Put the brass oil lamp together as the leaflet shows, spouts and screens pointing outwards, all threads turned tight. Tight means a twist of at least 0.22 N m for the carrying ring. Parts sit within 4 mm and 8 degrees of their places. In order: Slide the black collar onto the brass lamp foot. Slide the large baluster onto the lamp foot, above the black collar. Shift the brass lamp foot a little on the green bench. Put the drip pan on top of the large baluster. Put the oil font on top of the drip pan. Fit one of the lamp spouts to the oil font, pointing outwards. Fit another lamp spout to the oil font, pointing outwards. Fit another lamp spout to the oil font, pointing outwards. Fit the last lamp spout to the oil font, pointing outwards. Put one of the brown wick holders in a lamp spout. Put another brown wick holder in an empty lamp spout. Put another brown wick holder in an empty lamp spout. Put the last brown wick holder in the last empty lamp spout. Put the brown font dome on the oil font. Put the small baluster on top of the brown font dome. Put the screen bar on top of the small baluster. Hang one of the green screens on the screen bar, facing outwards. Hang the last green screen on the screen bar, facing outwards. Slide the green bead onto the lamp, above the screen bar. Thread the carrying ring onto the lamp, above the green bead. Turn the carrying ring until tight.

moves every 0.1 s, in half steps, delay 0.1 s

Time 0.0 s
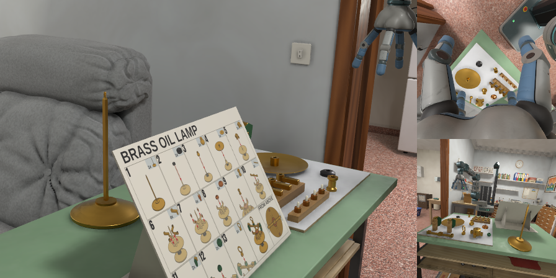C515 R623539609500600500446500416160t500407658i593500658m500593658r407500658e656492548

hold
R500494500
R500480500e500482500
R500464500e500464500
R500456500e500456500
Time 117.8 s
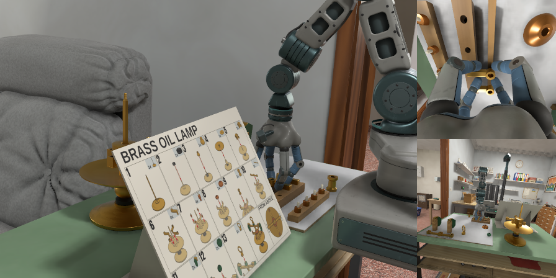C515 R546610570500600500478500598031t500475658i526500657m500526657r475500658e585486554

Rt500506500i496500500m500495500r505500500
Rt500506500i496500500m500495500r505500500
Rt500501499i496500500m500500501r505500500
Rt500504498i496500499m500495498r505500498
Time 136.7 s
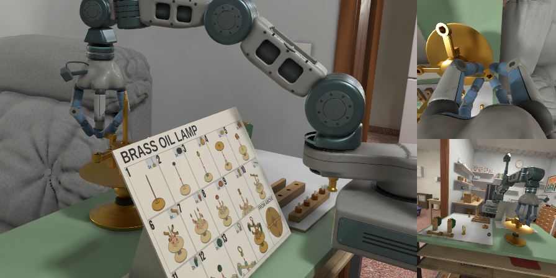C515 R441575543498600501482499598021t500481656i521500657m500521657r479500656e512509522

R500510500i490498496m498491496r511498495
R500512500i490498496m498491496r511498495e497506495
R500512500i490498495m498491496r511498495e497506495
R500510500i490498495m498491496r511498495e499502496
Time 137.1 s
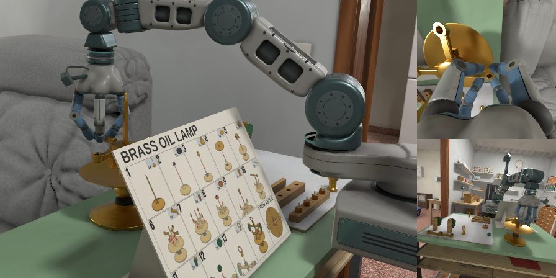C515 R441577543498600501482499598021t500481656i521500657m500521657r479500656e511510522

R502510500i490498495m498491496r511498495
R502510500i490498496m498491496r511498495
Ri490497496m498491496r511498495
Ri490497496m498491496r511498495
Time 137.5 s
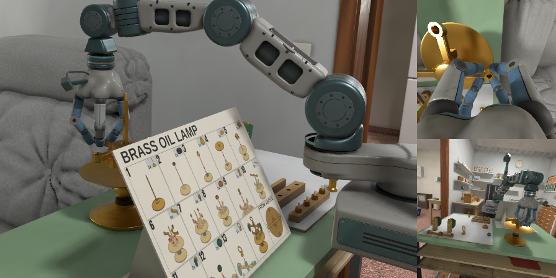C515 R441579543498600501482499598021t500481656i521500657m500521657r479500656e511510522

Ri490497496m498491496r511497495
Ri490497496m498491496r511497495
R500500500t500504499i493498497m499494498r508498497
Rt500501499i498499499m500498499r502499499
Rt500499500i501500500m500501500r499500500
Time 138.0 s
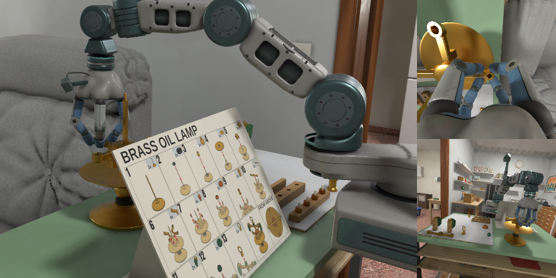C515 R441580543498600501482499598022t500480657i521500657m500522657r479500656e511510521

Rt500497500i503500500m500503500r497500500
Rt500494500i506500500m500505500r495500500
Rt500493500i507500500m500506500r493500500
Ri505500500m500504500r495500500
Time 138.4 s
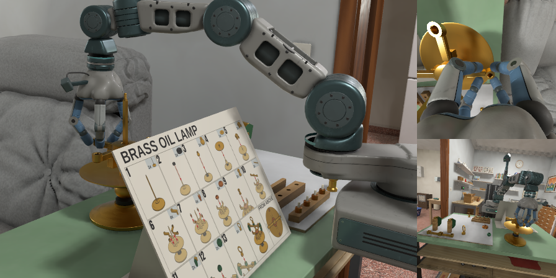C515 R441579543498600501482499598031t500476657i525500657m500526657r475500657e511510522

Rt500497501i502500500r498500501
R500496500
R500484500
R502466500
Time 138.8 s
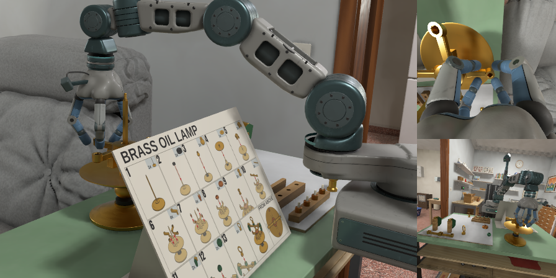C515 R441579543498600501482499598038t500471657i529500657m500528657r472500658e511510521

R505442503
R512424511
R529412527e519478525
R550410542e540460540
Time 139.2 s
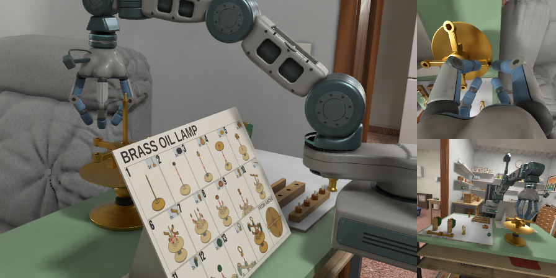C515 R442565544498600501481499598038t500471658i529500657m500528657r472500658e512508522

R574420552e561444538
R590434555e575438529
R599452551e584436519
R608464549e594440521
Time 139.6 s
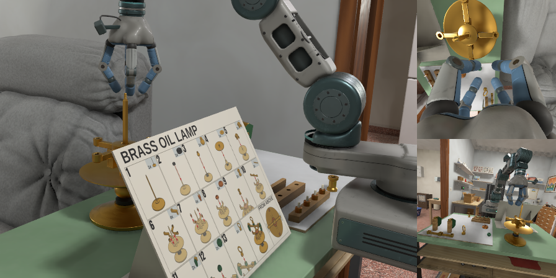C515 R458549555497600501482498598038t500471658i529500657m500528657r472500658e525497529

R615478543498500498500e600446510
R620490533498496498500
R623500520500488498500
R623508511500476498500
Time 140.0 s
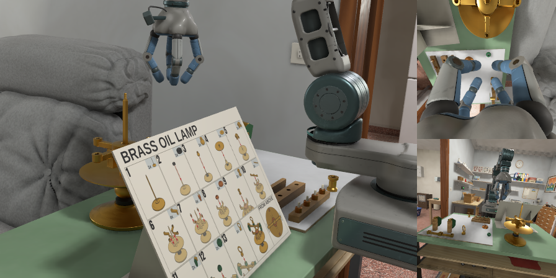C515 R483545564497600501479499598038t500471658i529500657m500528657r472500658e546485531

R623518501499460496500
R621528491499444496500
R616538477498436498500
R611544470498434498500
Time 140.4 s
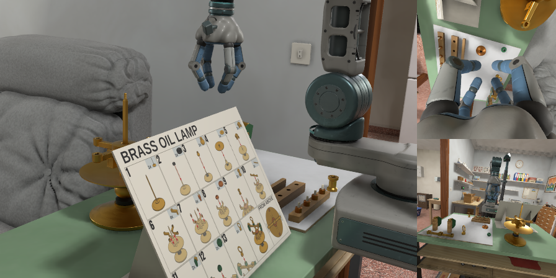C515 R509550563497600500449498586038t500471658i529500657m500528657r472500658e568481525

R607550463501434496500
R600556455501434496500
R594564448499434496500
R581562449498438498500
